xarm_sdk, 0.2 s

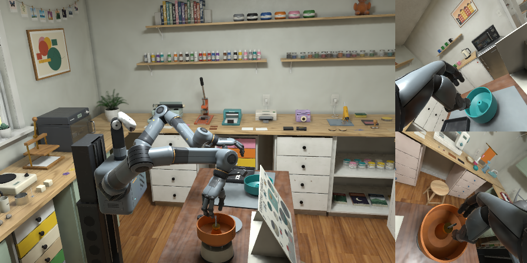R 549 -291 207, -1 2 -100, -56 -83 -1, 44, tips 17 17 123, 26 77 124, 6 77 124, -13 40 67. L 617 187 248, 45 8 -89, -87 -18 -46, 44, tips 17 -17 123, 26 -77 124, 6 -77 125, -15 -78 121. Base. Camera 688 -1488 943, -15 94 -31, 99 15 -5
right.set_servo_cartesian([549.3, -291.5, 206.5, -179.3, 0.8, -34.1])
right.set_gripper_position(390)
right.move_thumb(17.0, 16.6, 123.4)
right.move_index(26.3, 76.8, 124.5)
right.move_middle(5.6, 77.3, 124.4)
right.move_ring(-13.1, 40.2, 66.9)
left.set_servo_cartesian([617.2, 187.1, 248.2, -152.9, -0.3, -78.6])
left.set_gripper_position(390)
left.move_thumb(16.7, -16.7, 123.3)
left.move_index(26.3, -77.0, 124.4)
left.move_middle(5.6, -77.3, 124.5)
left.move_ring(-15.3, -77.6, 121.1)
base.move(0.0, 0.0, 0.0)

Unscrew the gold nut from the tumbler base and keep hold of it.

right.set_servo_cartesian([549.0, -290.8, 195.5, -179.3, 0.8, -34.0])
right.set_gripper_position(324)
right.move_thumb(17.0, 24.6, 123.4)
right.move_index(26.3, 73.8, 124.5)
right.move_middle(5.6, 74.3, 124.4)
right.move_ring(-13.1, 40.2, 65.9)
left.set_servo_cartesian([617.2, 187.0, 248.2, -152.9, -0.3, -78.6])
left.set_gripper_position(388)
left.move_thumb(16.6, -17.0, 123.5)
left.move_index(26.1, -77.3, 124.5)
left.move_middle(5.6, -77.8, 124.2)
left.move_ring(-15.6, -77.6, 121.1)
base.move(-0.1, 0.0, 0.0)
